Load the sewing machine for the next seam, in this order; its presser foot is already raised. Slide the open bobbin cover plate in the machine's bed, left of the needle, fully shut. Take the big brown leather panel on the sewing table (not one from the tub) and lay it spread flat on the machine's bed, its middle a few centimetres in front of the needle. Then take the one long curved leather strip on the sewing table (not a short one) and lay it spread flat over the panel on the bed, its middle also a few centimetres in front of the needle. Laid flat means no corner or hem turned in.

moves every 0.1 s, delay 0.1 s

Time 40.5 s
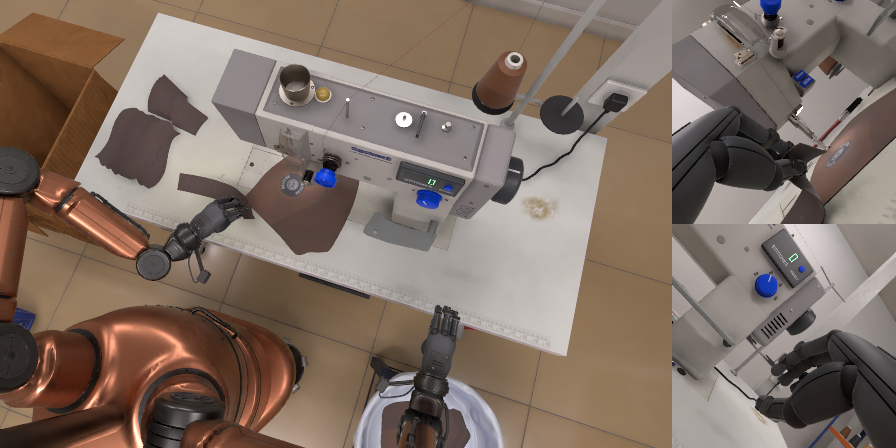C575 R550734261524564573520424561022t513522605i518557605m503556605r489557602e511653201 L450748322558565549450576457000t515467605i518457606m504466603r489462602e352698322

L551507505497494503500
L549507502498494503500
L545506500498494503500
L541505498498495502500e540512488
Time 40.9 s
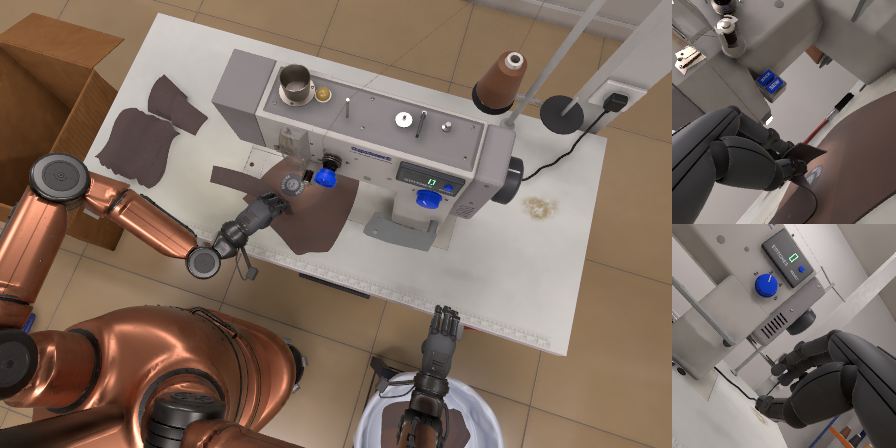C575 R550734261524564573520424561022t513522605i518557605m503556605r489557602e511653201 L472751325550570551451572450000t515467605i518457606m504467603r489462602e374702320

L539504496498496501500e537512486
Re500501496 L537504494499496501500e537510484
L536504493499496501500e535508483
L530503493499497501500e530507484
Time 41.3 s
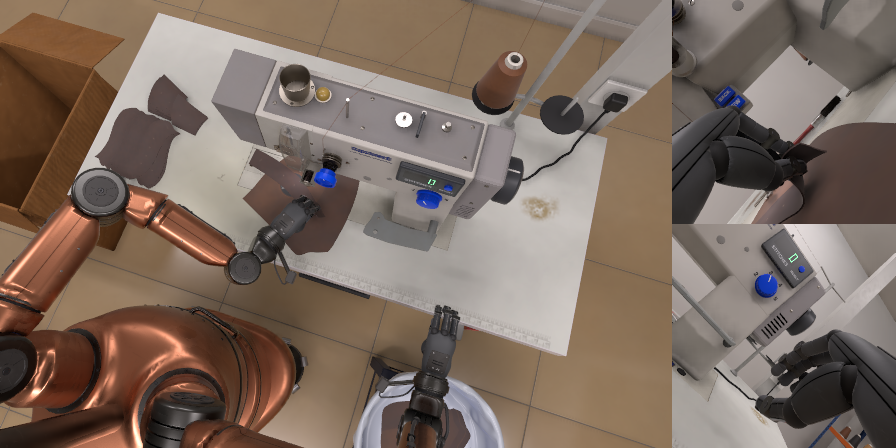C575 R550733261524564573520423561022t513522605i518557605m503556605r489557602e512653200 L489753324545572553453569445000t515467605i518457606m504467603r489462602e391707314

L522502495499497501500
L511501497
hold
hold
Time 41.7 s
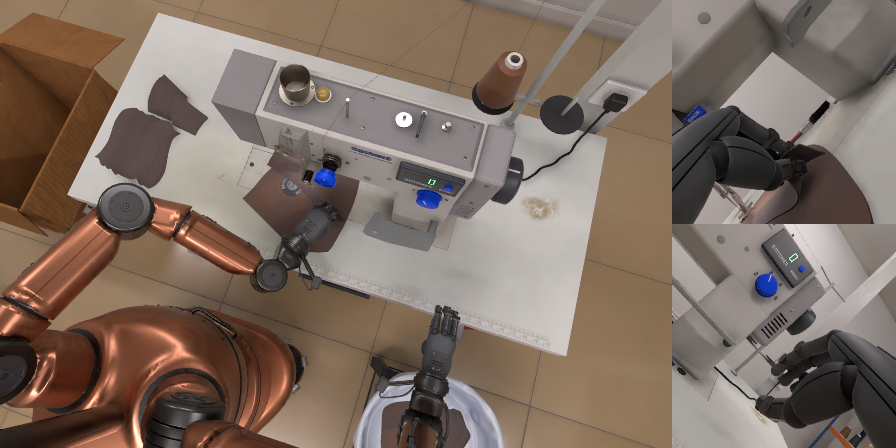C575 R550734261524564573520424561022t513522605i518557605m503556605r489557602e511653200 L499755322542573554455568442000t515467605i518457606m504467603r489462602e401709309

hold
L500499500t504462475i497525486m501505495r500498500
L500498500t501479489i499509495m500494500r500492500
Lt499503499i500493499m499485502r500485500
L500499500t498512500i499486500m500482503r500484500
